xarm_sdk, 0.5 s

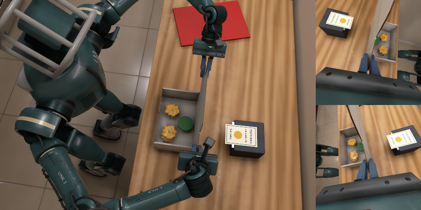R 527 -128 174, -7 64 -76, 99 13 1, 7. L 491 153 172, 8 -63 -77, -99 -14 1, 7. Base. Camera 478 -412 1098, -11 39 -91, 96 28 0
right.set_servo_cartesian([526.7, -128.1, 174.2, 179.2, -40.3, 97.7])
right.set_gripper_position(54)
left.set_servo_cartesian([491.2, 152.6, 171.9, 179.4, -39.8, -81.8])
left.set_gripper_position(51)
base.move(0.0, 0.0, 0.0)

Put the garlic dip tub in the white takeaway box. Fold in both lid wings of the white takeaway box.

right.set_servo_cartesian([512.6, -126.4, 174.5, 179.8, -40.2, 74.8])
right.set_gripper_position(60)
left.set_servo_cartesian([477.2, 147.7, 172.2, 180.0, -39.6, -59.8])
left.set_gripper_position(56)
base.move(-0.1, -0.2, 0.0)
